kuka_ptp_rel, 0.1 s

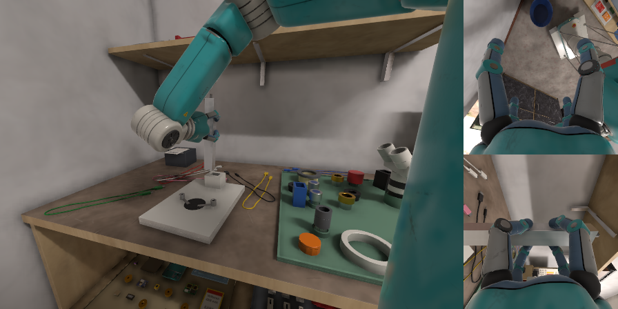R joints 107 42 -133 98 -126 108 15, 536 -422 225, 36 -93 -5, -67 -29 68, 39, tips 0 -26 122, 26 0 122, 0 26 122, -26 0 122. L joints 100 77 -57 104 -59 115 -15, 374 302 397, -5 1 -100, 28 -96 -2, 126, tips 0 73 123, 73 0 123, 0 -73 123, -73 0 123. Torso joints 446. Base. Head -49 14. Camera 139 -71 269, 64 -73 -25, -75 -66 0

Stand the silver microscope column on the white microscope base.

R: PTP_REL {A1 -0.89, A2 -0.29, A3 -0.50, A4 -0.62, A5 -0.54, A6 -0.07, A7 0.26}
R: GRIP(24.3)
